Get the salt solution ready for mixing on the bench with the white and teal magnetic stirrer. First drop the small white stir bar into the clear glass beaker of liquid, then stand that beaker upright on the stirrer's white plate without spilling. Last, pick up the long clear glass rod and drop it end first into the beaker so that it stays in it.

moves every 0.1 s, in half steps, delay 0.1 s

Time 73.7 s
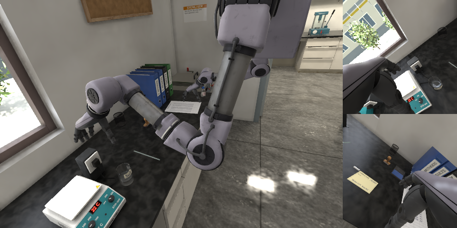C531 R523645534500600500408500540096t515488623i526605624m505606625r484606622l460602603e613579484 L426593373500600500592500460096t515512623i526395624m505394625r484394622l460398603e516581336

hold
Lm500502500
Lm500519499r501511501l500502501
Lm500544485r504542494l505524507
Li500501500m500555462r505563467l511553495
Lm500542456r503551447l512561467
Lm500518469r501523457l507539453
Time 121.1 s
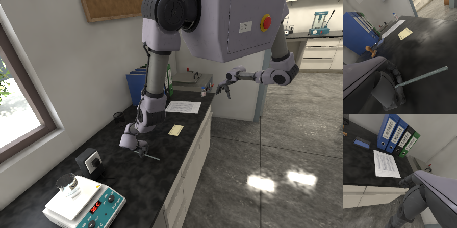C531 R582645544500600500448500585096t515488623i526606624m505606625r484606622l460602603e627579451 L438692450500600500474500403000t515465608i521448609m505457575r489460566l473462560e472584393

Lt501497499i500502498m500500497r500500498l500500498
Lt501494497i500505496r500500497l500500497
Lt501495498m500500497r500500497
Lt501494498m500500497r500500497l500500498
L502496496m500500497r500500497l500500498
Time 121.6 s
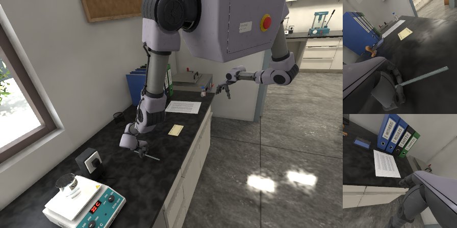C531 R582645544500600500448500585096t515488623i526606624m505606625r484606622l460602603e627579451 L438692450500600500474500403000t515464607i521448609m505456571r489460563l473462557e472584393

L502488496
L501484498m500500497r500500497l500500498
L499482502
L499478502m500500497r500499497l500499498
L500470500
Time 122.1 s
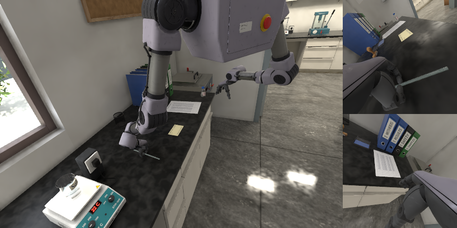C531 R582645544500600500448500585096t515488623i526606624m505606625r484606622l460602603e628579451 L438688450500600500474500403000t515464608i521447609m505456567r488460558l473462554e475585389

L500458500m500500497l500499498
L501448498r500499499l500499498
L500450500
L500460500m500499499r500499499l500499499
L500476500
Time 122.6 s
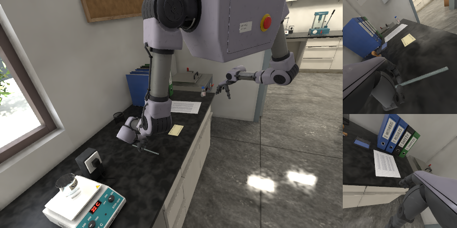C531 R582645543500600500448500585096t515488623i526606624m505606625r484606622l460602603e628579451 L438677450500600500474500403000t515464608i521447609m505456564r488458556l472461552e478585379

hold
hold
hold
L491482491499494506500
L485462478498488512500
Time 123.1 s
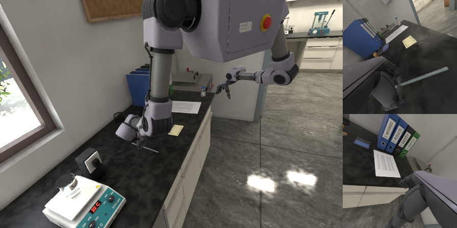C531 R582645544500600500448500585096t515488623i526606624m505606625r484606622l460602603e628579451 L438674449499600500475499403000t515464608i521447609m505455563r488458556l472460551e479585377

L476440464497482519500
L468426458497480523500
L464412453496476528500
L461408449497474530500
L462408448495474529500
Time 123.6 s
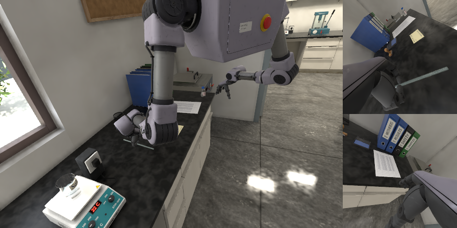C531 R582645543500600500448500585096t515488623i526606624m505606625r484606622l460602603e628579451 L430657439481598495492494400000t515464608i521447609m505455563r488458556l472460551e486581358

L460406448495474529500
L461408449495474529500
L461408449494474531500
L461408449494474531500
L459408450494474531500
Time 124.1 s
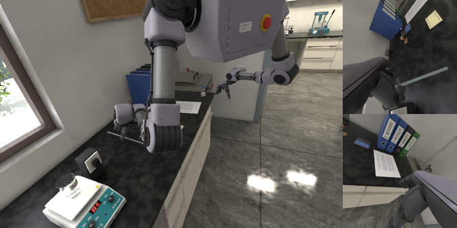C531 R582645544500600500448500585096t515488623i526606624m505606625r484606622l460602603e628579451 L419630424457589483520491402000t515464608i521447609m505455563r488458556l472460551e486573342

L459412450494474531500
L456412447494474531500
L454424443494474531500
L449436436494472531500
L443452428494472531500
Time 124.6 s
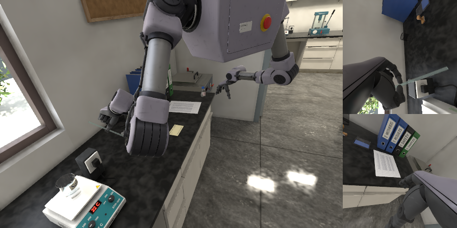C531 R582645543500600500448500585096t515488623i526606624m505606625r484606622l460602603e628579451 L408610412442576470541495409000t515464608i521447609m505455563r488458556l472460551e474560328

L438468425493474530500
L432482420493474530500
L430494416494472531500
L426502410494472531500
L426506410494474531500
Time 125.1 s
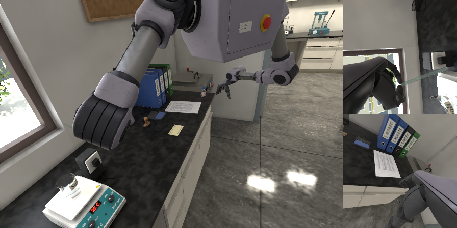C531 R582645543500600500448500585096t515488623i526606624m505606625r484606622l460602603e628579451 L391604391434558452562506422000t515464608i521447609m505455563r488458556l472460551e458544323

L429508413494476528500
L430512414495476527500
L434514421496478525500
L438516425495480522500
L454514443496486516500
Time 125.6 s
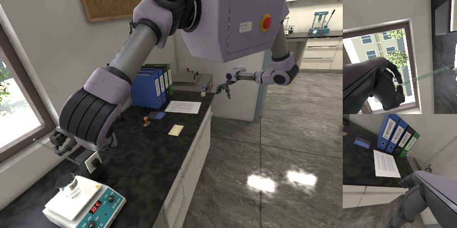C531 R582645543500600500448500585096t515488623i526606624m505606625r484606622l460602603e628579451 L373606368434540436574519435000t515464608i521447609m505455563r488458556l472460551e456545325

L469512460499490511500
L483508477499494506500
hold
hold
hold
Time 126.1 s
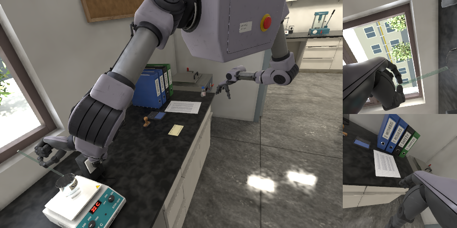C531 R582645544500600500448500585096t515488623i526606624m505606625r484606622l460602603e627579451 L367608361436534431576523440000t515464608i521447609m505455563r488458556l472460551e456548327

L501518503
L504538505
L508556507
L507562508
L507566508
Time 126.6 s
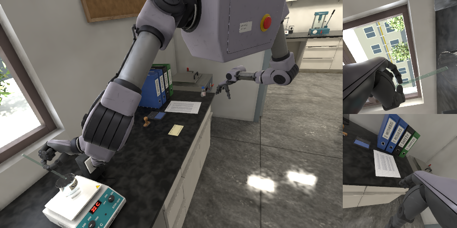C531 R582645543500600500448500585096t515488623i526606624m505606625r484606622l460602603e627579451 L368616362436534431577523440000t515464608i521447609m505455563r488458556l472460551e462558332

L507566508
L506558506
L503544504
L502536501
L502528501
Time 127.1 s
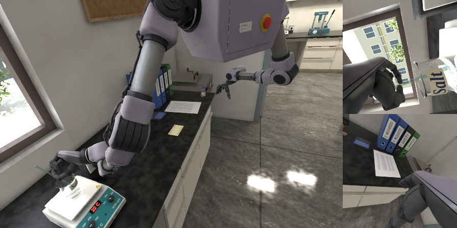C531 R582645543500600500448500585096t515488623i526606624m505606625r484606622l460602603e627579451 L369631363436534431577523440000t515464608i521447609m505455563r488458556l472460551e467568341

L500516500
L500506500
hold
hold
L500498500t501496498i499504498
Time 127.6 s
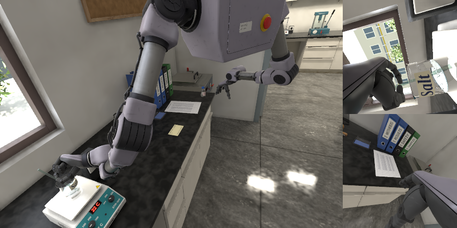C531 R582645543500600500448500585096t515488623i526606624m505606625r484606622l460602603e627579451 L370634363436534431577523440000t515464608i521447609m505455563r488458556l472460551e467569343

L501498503t501499499i500502499
L501498503t500501500i500499500
L502498501
L502496501t500501500i500499500
Lt500501500i500499500
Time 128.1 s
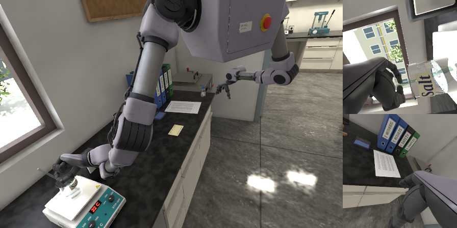C531 R582645544500600500448500585096t515488623i526606624m505606625r484606622l460602603e627579451 L370633364436534431577523440000t515465608i521446609m505455563r488458556l472460551e467569342

L503498504t500503500i500497500
L504496505t500507500i501491500m500501503r500501503l500501502
L513492514t500510501i501488500m500500506r500501505l500501504
L523484524t500511501i501487501m500500506r500501506l500501504
L534478534t500511501i501488501m500500506r500501506l500501505
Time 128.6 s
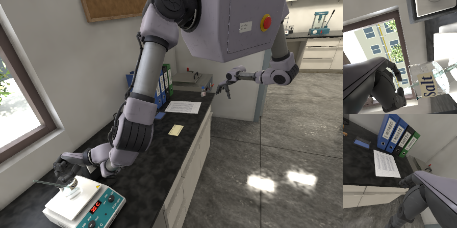C531 R582645543500600500448500585096t515488623i526606624m505606625r484606622l460602603e627579451 L372632366436534432576523440013t515474608i522436609m505456567r488459560l473461554e469569342

L538472539t500511502i501489500m500501505r500501505l500501504
L543464546t500511507i501489504m500501504l500501503
L549456552t500510509i501490507
L549454552t500506506r500500501l500500501
L541458545t500501501
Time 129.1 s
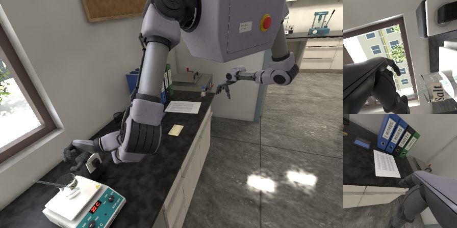C531 R582645543500600500448500585096t515488623i526606624m505606625r484606622l460602603e627579451 L383623377436535432577523440038t515490616i524418615m505457574r489460565l473462559e476570340

L533466536t500499499i500500501
L523476524
L511488513
hold
hold
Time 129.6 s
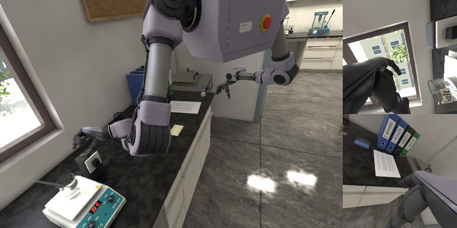C531 R582645543500600500448500585096t515488623i526606624m505606625r484606622l460602603e627579451 L389616384436535431577523440038t515490616i524417617m505457574r489460566l473462559e479571340

L500500500
hold
hold
hold
hold
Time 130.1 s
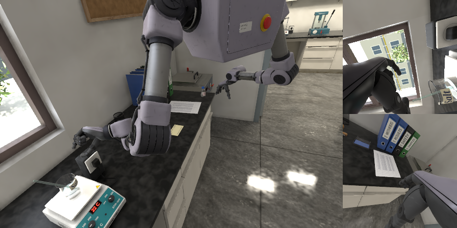C531 R582645543500600500448500585096t515488623i526606624m505606625r484606622l460602603e627579451 L389616384436534431577523440038t515490616i524417617m505457574r489460566l473462559e479571340

hold
hold
hold
hold
hold
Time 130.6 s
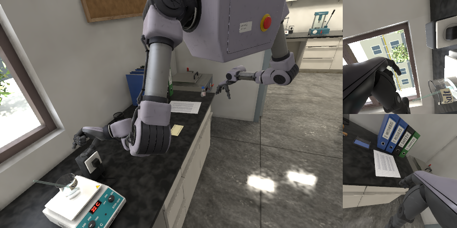C531 R582645543500600500448500585096t515488623i526606624m505606625r484606622l460602603e627579451 L389616384436534431577523440038t515490616i524417617m505457574r489460566l473462559e479571340

hold
hold
hold
hold
hold
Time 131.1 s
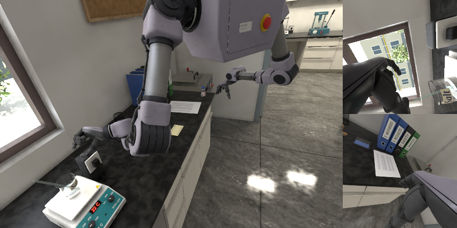C531 R582645543500600500448500585096t515488623i526606624m505606625r484606622l460602603e627579451 L389616384436534431577523440038t515490616i524417617m505457574r489460566l473462559e479571340

done
